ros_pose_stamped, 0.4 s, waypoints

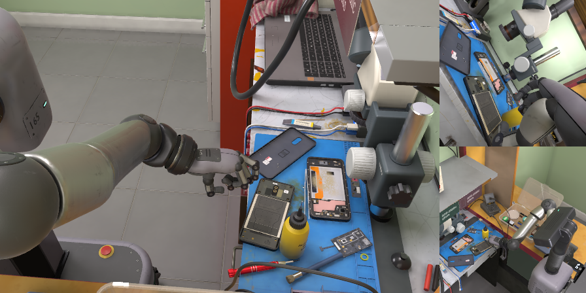R 476 -58 85, 38 -7 -92, 91 18 36, 27, tips 13 12 90, 13 66 91, 5 37 62, -8 34 56. Camera 487 -531 654, -6 71 -70, 100 9 0
pose: {position: {x: 0.4761, y: -0.0581, z: 0.0850}, orientation: {x: 0.631, y: 0.750, z: 0.098, w: 0.172}}
gripper: {position: 0.0266}
thumb: {thumb_x: 0.0132, thumb_y: 0.0122, thumb_z: 0.0903}
index: {index_x: 0.0132, index_y: 0.0660, index_z: 0.0914}
middle: {middle_x: 0.0048, middle_y: 0.0368, middle_z: 0.0625}
ring: {ring_x: -0.0085, ring_y: 0.0336, ring_z: 0.0556}

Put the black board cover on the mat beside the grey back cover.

pose: {position: {x: 0.5026, y: -0.0315, z: 0.0734}, orientation: {x: 0.428, y: 0.875, z: 0.043, w: 0.222}}
gripper: {position: 0.0268}
thumb: {thumb_x: 0.0131, thumb_y: 0.0122, thumb_z: 0.0902}
index: {index_x: 0.0132, index_y: 0.0661, index_z: 0.0914}
middle: {middle_x: 0.0047, middle_y: 0.0368, middle_z: 0.0621}
ring: {ring_x: -0.0085, ring_y: 0.0329, ring_z: 0.0554}
